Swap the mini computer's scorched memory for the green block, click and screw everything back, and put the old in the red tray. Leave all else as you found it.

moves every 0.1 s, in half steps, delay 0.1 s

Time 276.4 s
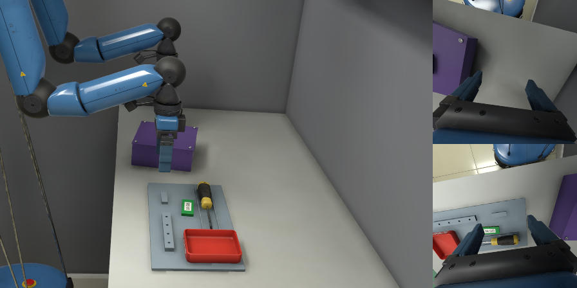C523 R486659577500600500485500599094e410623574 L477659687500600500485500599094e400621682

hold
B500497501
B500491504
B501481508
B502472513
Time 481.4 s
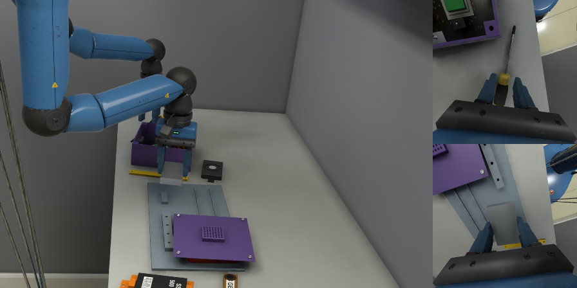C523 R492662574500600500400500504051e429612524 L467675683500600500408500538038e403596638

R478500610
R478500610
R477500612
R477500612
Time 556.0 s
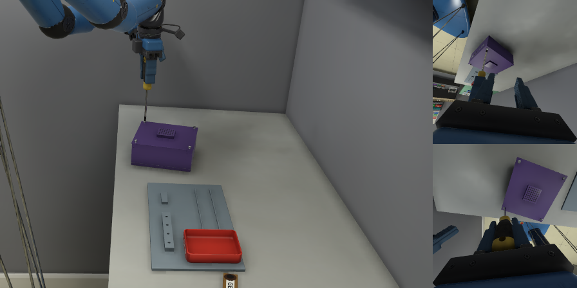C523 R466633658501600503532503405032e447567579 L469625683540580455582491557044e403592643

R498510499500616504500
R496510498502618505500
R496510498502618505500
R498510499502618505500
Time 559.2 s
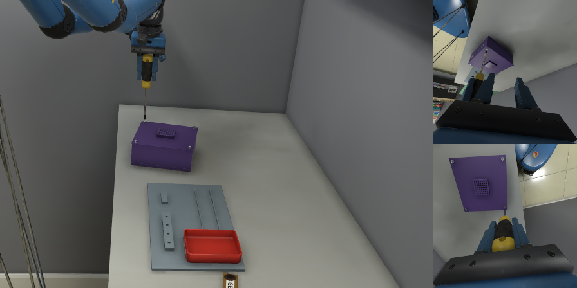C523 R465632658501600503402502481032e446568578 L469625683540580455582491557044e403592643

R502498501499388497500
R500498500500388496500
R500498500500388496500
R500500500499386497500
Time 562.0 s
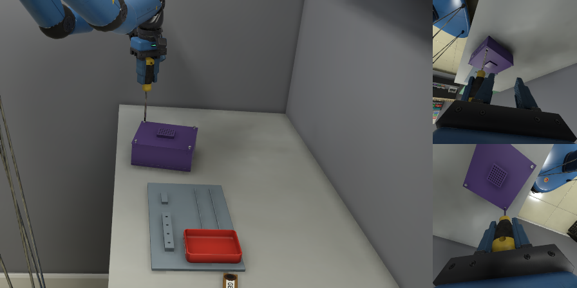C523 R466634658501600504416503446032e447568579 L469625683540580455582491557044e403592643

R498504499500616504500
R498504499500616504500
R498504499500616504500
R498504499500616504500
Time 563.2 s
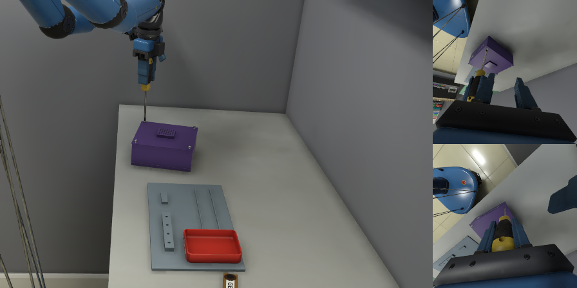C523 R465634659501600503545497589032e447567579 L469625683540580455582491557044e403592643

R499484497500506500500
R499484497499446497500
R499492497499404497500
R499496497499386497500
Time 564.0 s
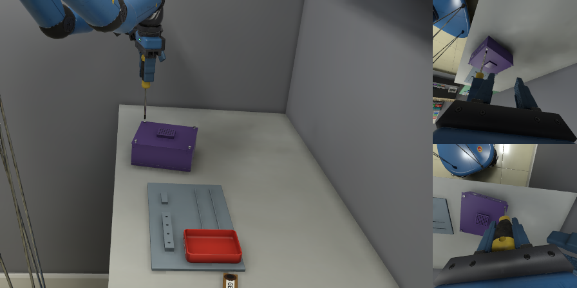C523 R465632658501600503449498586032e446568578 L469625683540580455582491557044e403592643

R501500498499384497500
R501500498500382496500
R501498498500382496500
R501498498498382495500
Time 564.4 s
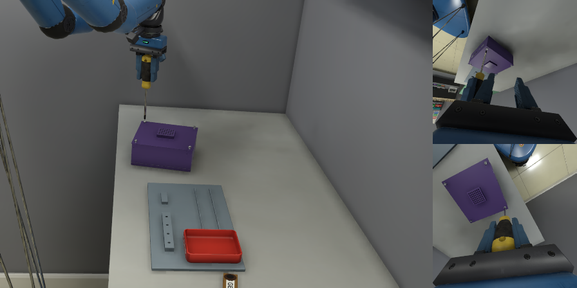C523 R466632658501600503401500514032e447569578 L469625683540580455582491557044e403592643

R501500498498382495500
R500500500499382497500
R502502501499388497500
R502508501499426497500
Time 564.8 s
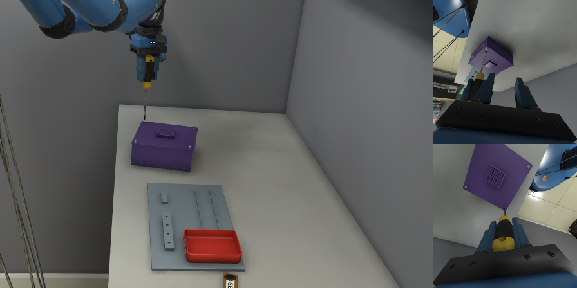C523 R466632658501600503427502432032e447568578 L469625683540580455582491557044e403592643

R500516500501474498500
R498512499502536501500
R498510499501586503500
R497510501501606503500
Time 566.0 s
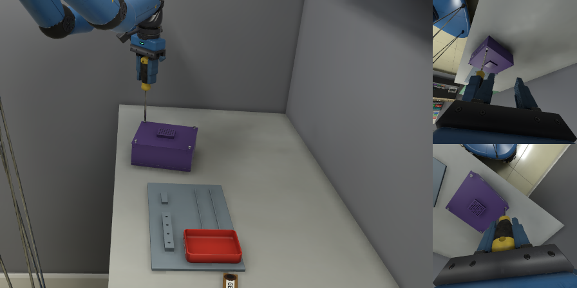C523 R465633658502600503421500562032e446567579 L469625683540580455582491557044e403592643

hold
R497510501503536503500
R497510501503572503500
R497510501503584503500
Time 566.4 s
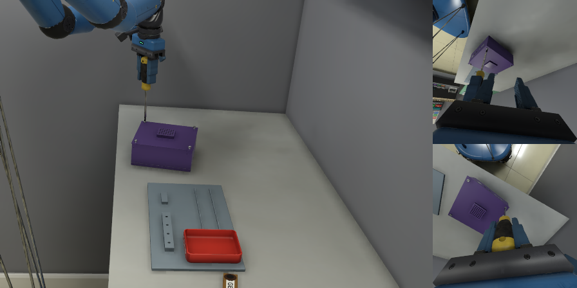C523 R465633658501600502434499575032e446567579 L469625683540580455582491557044e403592643

R497510501503578503500
R499510502501548503500
R499510502501518503500
hold
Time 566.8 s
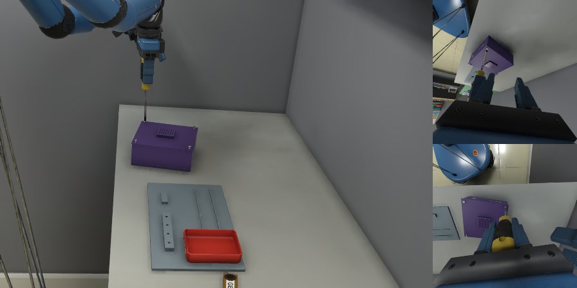C523 R465633658501600502473498596032e446566580 L469625683540580455582491557044e403592643

hold
R497510501502536501500
R497510501503572503500
R499510502503584503500
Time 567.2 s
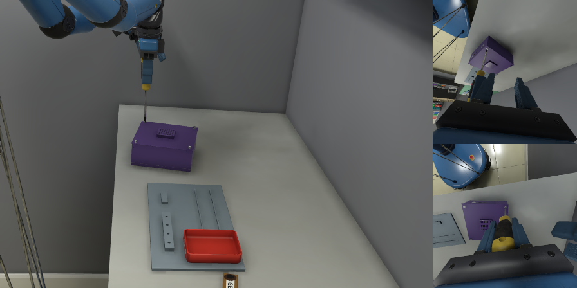C523 R465633658502600502491498600032e446566580 L469625683540580455582491557044e403592643

R499510502503578503500
R499510502501550503500
hold
hold
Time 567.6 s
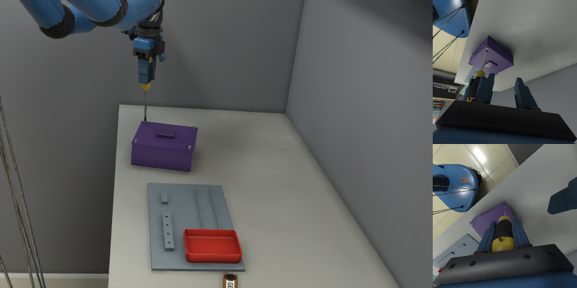C523 R465633658501600502535497594032e446566580 L469625683540580455582491557044e403592643

hold
R498510499504536502500
R500510500503564503500
R499510502501548503500
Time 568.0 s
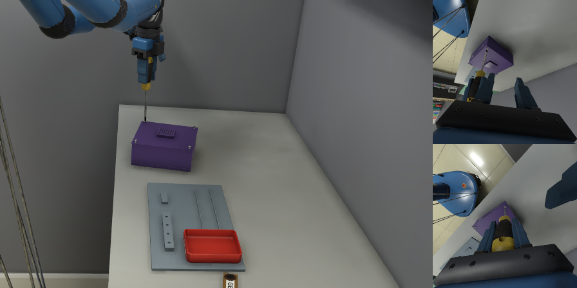C523 R465633658502600503551497586032e446566580 L469625683540580455582491557044e403592643

hold
hold
hold
R498500499502496501500
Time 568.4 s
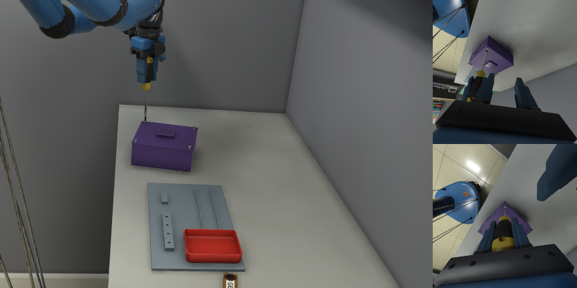C523 R465633659502600502562497578032e447566580 L469625683540580455582491557044e403592643

R498490499502484501500
R500488500500450500500
R499492497499416497500
R497496497499400497500
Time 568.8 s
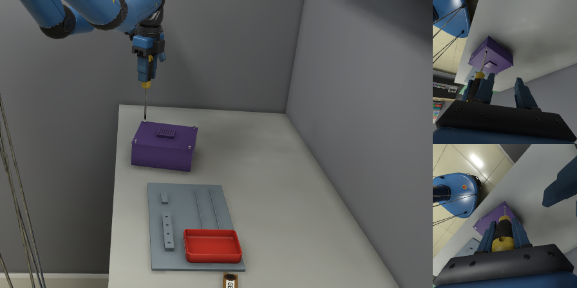C523 R465632659501600503538497592032e446567579 L469625684540580455582491557044e403592643

R499498497499396497500
R501498498499398497500
R501500498499398497500
R501500498499396497500
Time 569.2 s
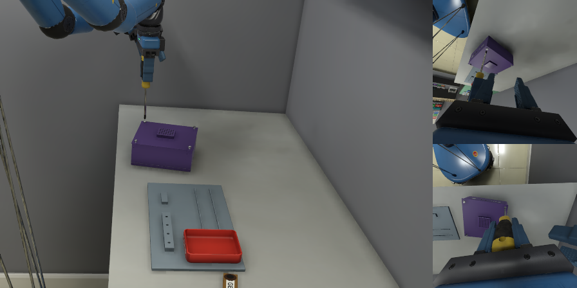C523 R465632658501600503463497593032e446568579 L469625683540580455582491557044e403592643

R501502498499402497500
R501510498499434497500
R498516499
R497512501502530501500
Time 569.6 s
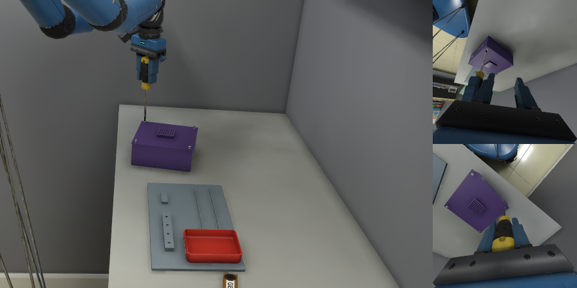C523 R465633658501600503417499556032e446568579 L469625683540580455582491557044e403592643

R498506499501576503500
R500504500501594503500
R500504500501590503500
R500504500499558502500
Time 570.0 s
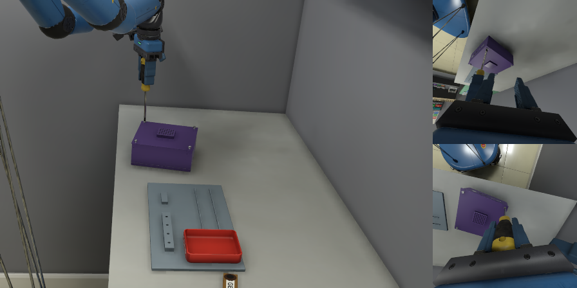C523 R465634658501600503457497590032e446568579 L469625683540580455582491557044e403592643

hold
hold
hold
R501504498499536502500
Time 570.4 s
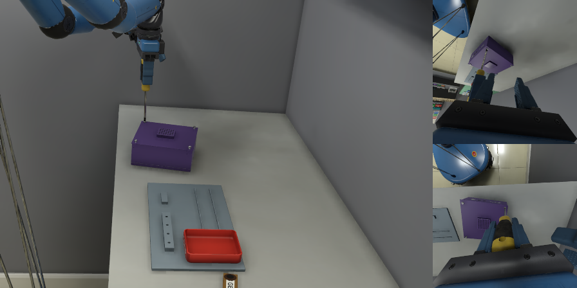C523 R465634658501600503473497596032e446567579 L469625683540580455582491557044e403592643

R501504498501570503500
R501504498501582503500
R500504500499578502500
R500504500499550502500
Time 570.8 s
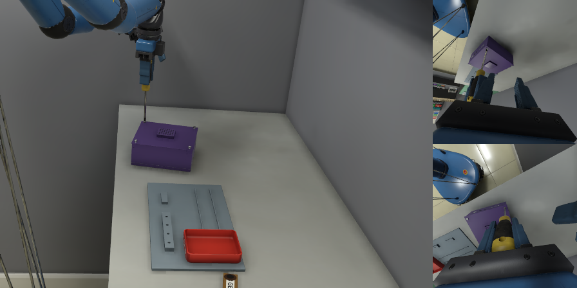C523 R465634659501600503521497598032e447567579 L469625683540580455582491557044e403592643

hold
hold
hold
R501504498500534500500
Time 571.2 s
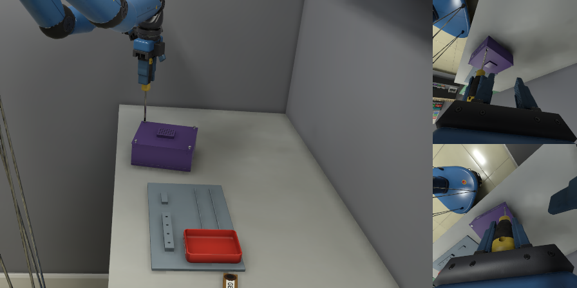C523 R465634659501600503535497594032e447566580 L469625683540580455582491557044e403592643

R501504498499564502500
R501502498499548502500
hold
hold
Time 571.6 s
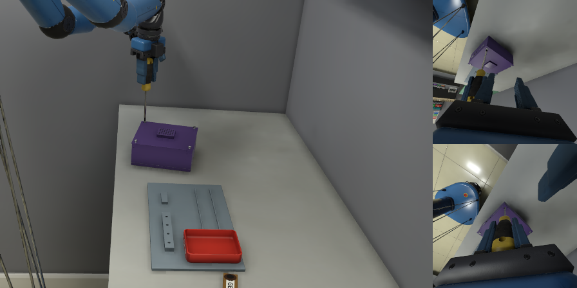C523 R465634659501600503562497578032e447566580 L469625683540580455582491557044e403592643

hold
R499492497498494499500
R499484497498482499500
R499484497499450497500
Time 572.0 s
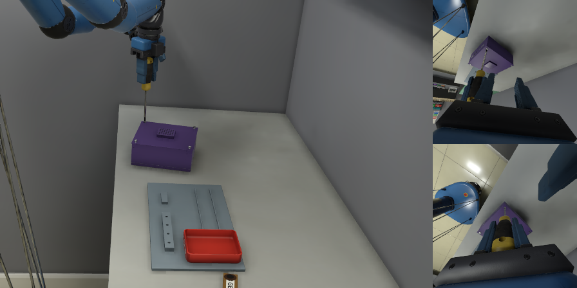C523 R465633659501600503559497580032e447567579 L469625683540580455582491557044e403592643

R499492497499416497500
R499498497499400497500
R498498499499396497500
R499500497499396497500
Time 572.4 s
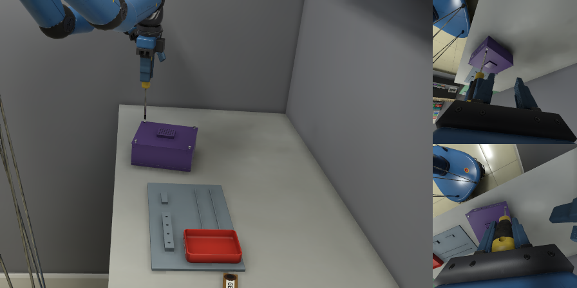C523 R465632658501600503501497600032e446567579 L469625683540580455582491557044e403592643

R501498498499398497500
R501498498499398497500
R501500498501402498500
R501510498501434498500
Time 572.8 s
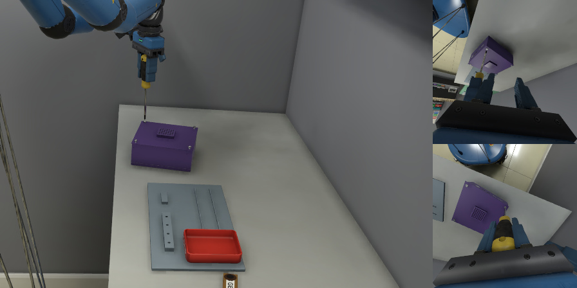C523 R465632658501600503430499572032e446568579 L469625683540580455582491557044e403592643

R500518500
R499512502500530500500
R498504499499574502500
R500502500501594503500
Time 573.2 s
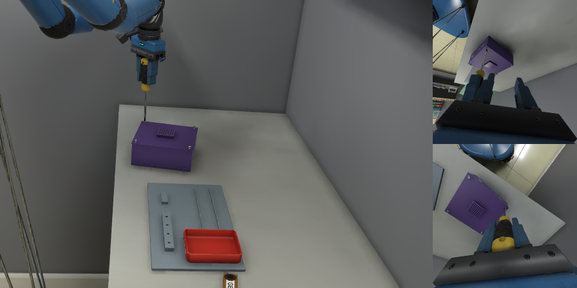C523 R465634658501600503429499570032e446568579 L469625683540580455582491557044e403592643

R500502500501590503500
R500502500499556502500
R501502498500522500500
hold
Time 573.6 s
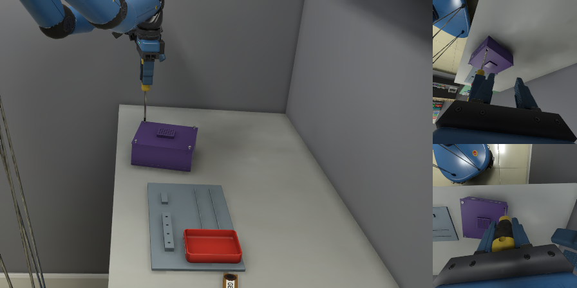C523 R465634658501600503472497596032e446567579 L469625683540580455582491557044e403592643

R501502498500502500500
R500502500500506500500
R500502500499536502500
R500502500499566502500
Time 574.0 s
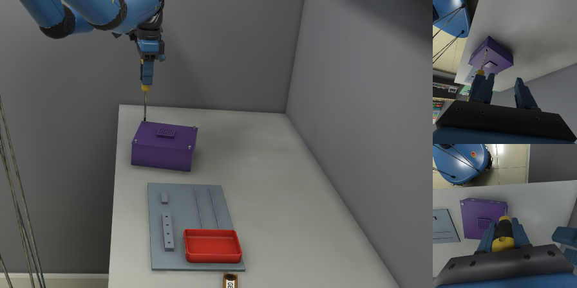C523 R465634658501600503478497598032e446568579 L469625683540580455582491557044e403592643

R500502500499580502500
R501502498501578503500
R501502498501552503500
hold
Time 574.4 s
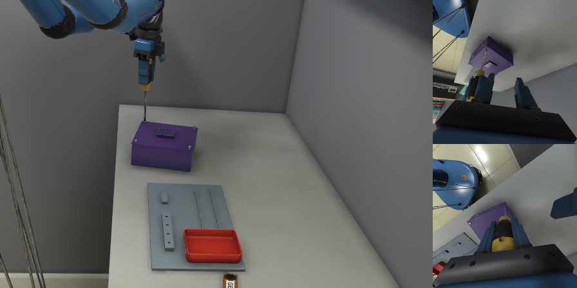C523 R465634659501600503531497595032e446567579 L469625683540580455582491557044e403592643

hold
hold
R501502498500538500500
R500502500499566502500
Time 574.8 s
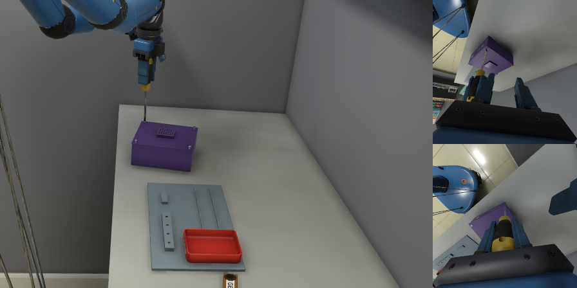C523 R465634659501600504537496593032e447567579 L469625683540580455582491557044e403592643

R501502498499550502500
R501502498
hold
hold
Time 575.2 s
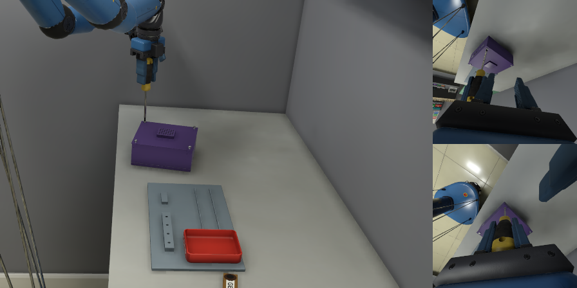C523 R465634659501600504561497579032e446567579 L469625683540580455582491557044e403592643

R501486498498496499500
R502472496498480499500
R508464491499440497500
R516474478499402497500
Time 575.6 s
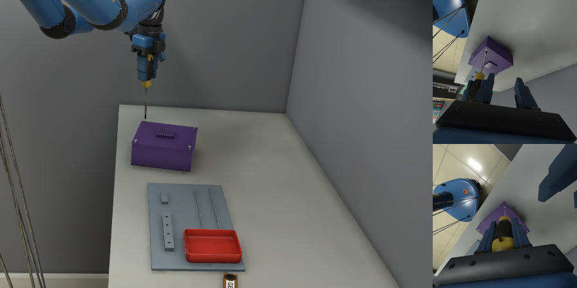C523 R466630658501600503550497586032e447568579 L469625684540580455582491557044e403592643

R528486464497388497500
R539494454497388497500
R548500444496390498500
R555500439496394498500
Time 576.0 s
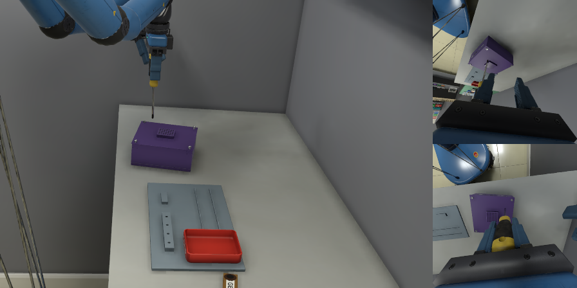C523 R473628650501600502470498595032e449575573 L469625683540580455582491557044e403592643

R559500434498394499500
R562498431498394499500
R562498431498394499500
R560500432496394498500
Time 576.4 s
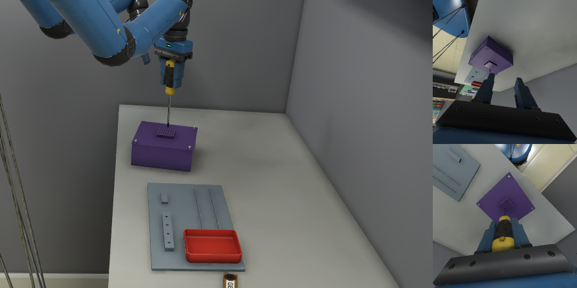C523 R486628636500600502411499545032e454583564 L469625683540580455582491557044e403592643

R556500437496394498500
R551498448498394499500
R543500455498392499500
R531500468498388499500
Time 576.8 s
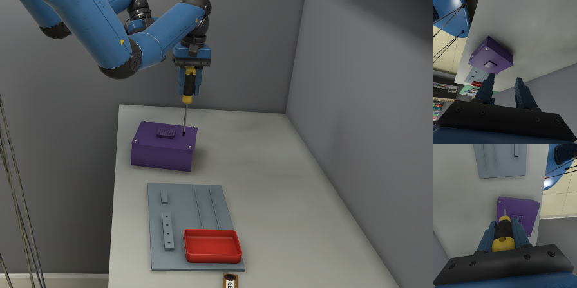C523 R498628623500600500406500466032e459588556 L469625683540580455582491557044e403592643

R519500480498396499500
R510498491500438500500
R502498496500480500500
hold
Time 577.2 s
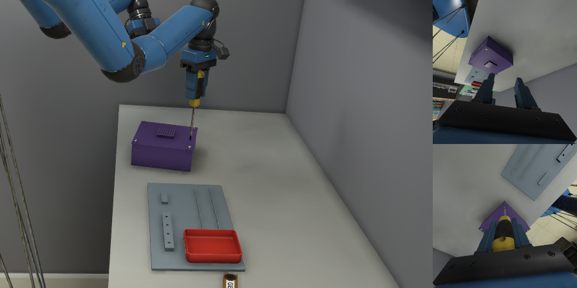C523 R502628619500600500441500419032e461589554 L469625683540580455582491557044e403592643

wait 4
R500498500
hold
hold
R501498498
hold
hold
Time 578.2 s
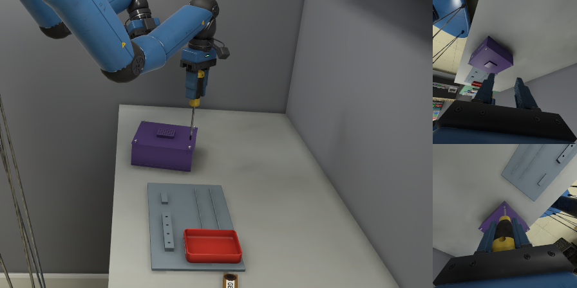C523 R502628619500600500441500419032e461589554 L469625683540580455582491557044e403592643

hold
R502514501502498501500
R502526501
R502528501500498500500
R500522500500506500500
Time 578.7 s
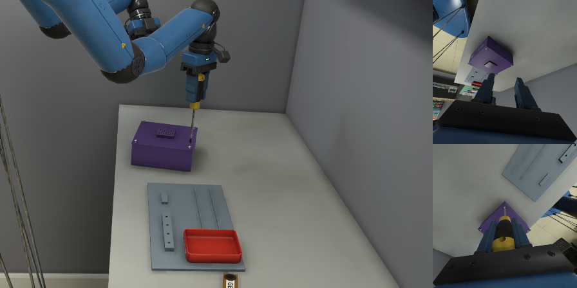C523 R503631619500600500442500419032e461590553 L469625683540580455582491557044e403592643

R498512499500550500500
R499504497500586500500
R499504497500564500500
R499504497500524500500
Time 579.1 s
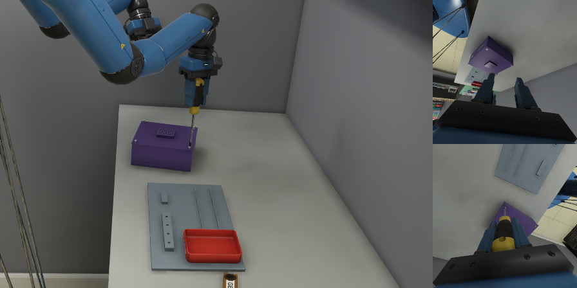C523 R502633619500600501418500443032e460590553 L469625683540580455582491557044e403592643

hold
hold
R498504499497550501500
R496504498497600501500
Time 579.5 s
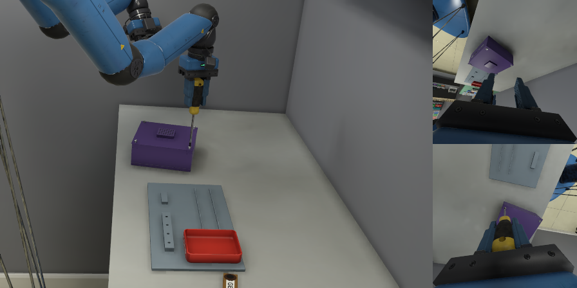C523 R502633619500600501413500451032e460590552 L469625683540580455582491557044e403592643

R496504498498616499500
R496504498500616500500
R496504498500618500500
R496504498499618502500
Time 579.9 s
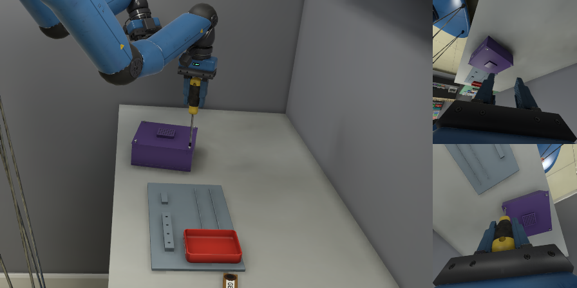C523 R502633619500600500404500529032e460590552 L469625683540580455582491557044e403592643

R496504500499618502500
R496504500499618502500
R497504503499616502500
R497504503499616502500
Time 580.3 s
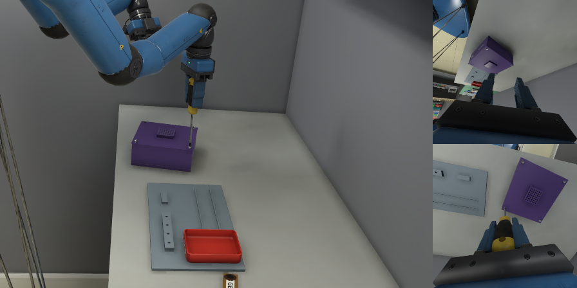C523 R501633619500600500462500593032e460590553 L469625683540580455582491557044e403592643

R497504503499618502500
R499504502499618502500
R499504502499618502500
R499504502502618501500
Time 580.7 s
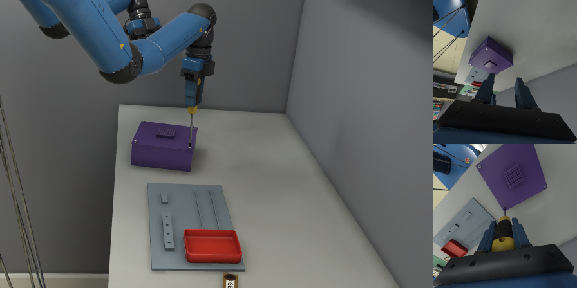C523 R501634620500600500548500588032e460590553 L469625683540580455582491557044e403592643

R501504503500618500500
R502504501501618503500
R502504501502618501500
R502502501500608500500
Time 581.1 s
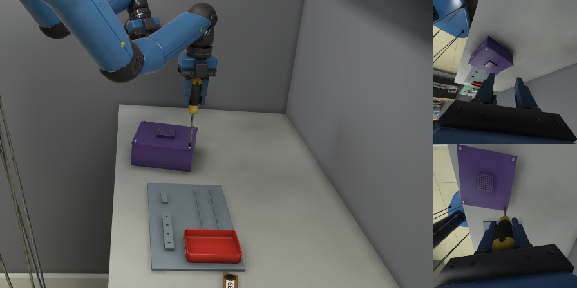C523 R502634620500600500598500519032e460589554 L469625683540580455582491557044e403592643

R502494501500562500500
R500484500502506501500
R498484499502450501500
R496492498500408500500
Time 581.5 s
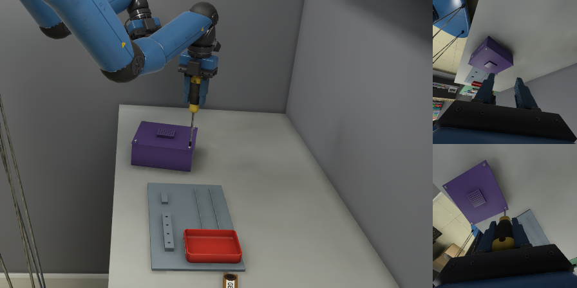C523 R502632621500600500596500473032e460589554 L469625683540580455582491557044e403592643

R496496498500390500500
R496498498500388500500
R496500498500388500500
R497500497500388500500
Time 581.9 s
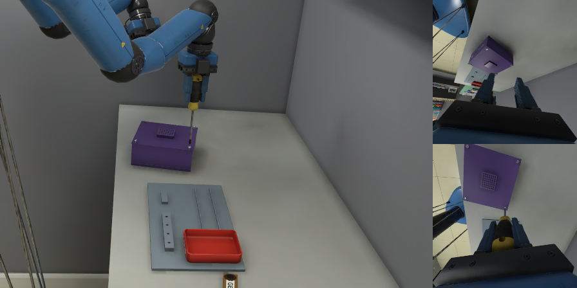C523 R501631620500600500588500547032e460589554 L469625683540580455582491557044e403592643

R497498497500388500500
R499498497500388500500
R500498496500388500500
R500500496500386500500
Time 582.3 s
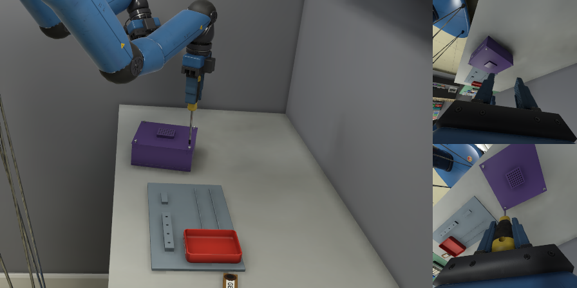C523 R501631620500600500523500597032e460590553 L469625683540580455582491557044e403592643

R500500496500386500500
R502498496500388500500
R503498497500388500500
R503500497500388500500
